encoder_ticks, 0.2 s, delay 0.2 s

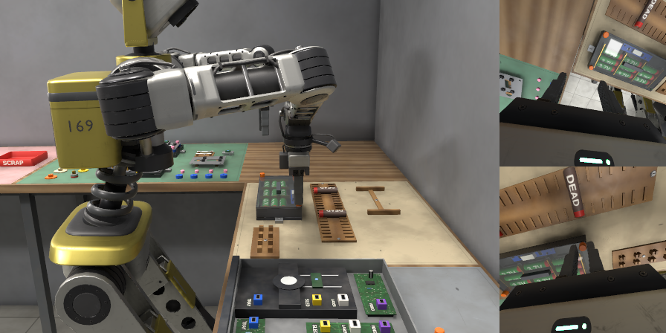R joints 97 -16 -114 76 -77 67 -85, 360 142 56, 0 0 -100, -13 -99 0, 19. L joints 88 97 -82 119 93 -96 23, 307 428 171, 0 0 -100, 1 -100 0, 60. Torso joints 375. Base. Camera 177 -937 449, 6 96 -27, 100 -7 -3
3146,1870,754,2916,1171,2810,1085,19,3048,3147,1120,3405,3109,961,2311,60,375,0,0,2048

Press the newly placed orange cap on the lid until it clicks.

3154,1873,761,2921,1175,2816,1086,19,3048,3147,1120,3405,3109,961,2311,60,375,0,0,2048
